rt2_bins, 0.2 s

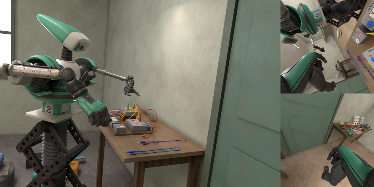R 427 -353 269, 7 28 -96, 97 -25 -1, 10, tips 17 29 106, 18 65 108, 7 44 74, -10 40 66, -21 39 59. L 310 423 267, 81 -46 -36, 48 88 -4, 46, tips 15 -5 123, 15 -89 124, 7 -43 74, -10 -40 66, -22 -39 60. Base. Camera 791 -1112 545, -27 95 -16, 95 29 9

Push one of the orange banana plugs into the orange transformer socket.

0 128 128 128 128 128 128 228 128 128 128 128 128 128 128 128 128 128 128 128 128 128 128 128 128 128 128 128 128 132 128 128 128 128 128 128 128 128 128 128 128 128 128 128 128 139 84 118
